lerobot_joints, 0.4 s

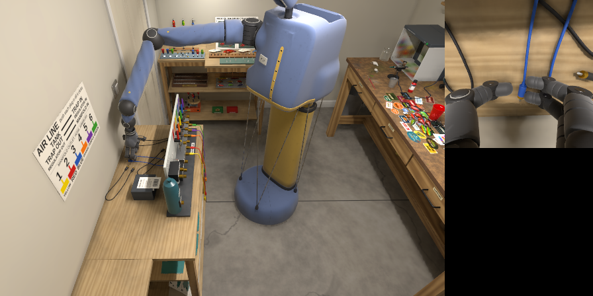R joints 92 34 -126 76 -57 4 90, 896 -367 857, 6 -7 -100, 72 70 0, 20, tips 0 -22 158, 15 21 160, -15 21 160. Torso joints 837. Base. Camera 1272 923 2076, -47 -56 -69, -77 64 0
{"j1.pos": 92.4, "j2.pos": 34.1, "j3.pos": -125.9, "j4.pos": 75.7, "j5.pos": -56.7, "j6.pos": 4.4, "j7.pos": 89.6, "grip.pos": 13, "thumb_x.pos": 0.0, "thumb_y.pos": -22.1, "thumb_z.pos": 158.2, "index_x.pos": 15.2, "index_y.pos": 20.5, "index_z.pos": 159.8, "middle_x.pos": -15.2, "middle_y.pos": 20.6, "middle_z.pos": 159.9, "t1.pos": 837.4, "forward.pos": 0.0, "left.pos": 0.0, "turn_left.pos": 0.0}

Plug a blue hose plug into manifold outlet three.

{"j1.pos": 92.3, "j2.pos": 34.2, "j3.pos": -126.1, "j4.pos": 75.5, "j5.pos": -56.4, "j6.pos": 4.7, "j7.pos": 87.9, "grip.pos": 14, "thumb_x.pos": 0.0, "thumb_y.pos": -22.3, "thumb_z.pos": 158.3, "index_x.pos": 15.2, "index_y.pos": 20.8, "index_z.pos": 159.9, "middle_x.pos": -15.2, "middle_y.pos": 20.9, "middle_z.pos": 160.0, "t1.pos": 837.7, "forward.pos": 0.0, "left.pos": 0.0, "turn_left.pos": 0.0}
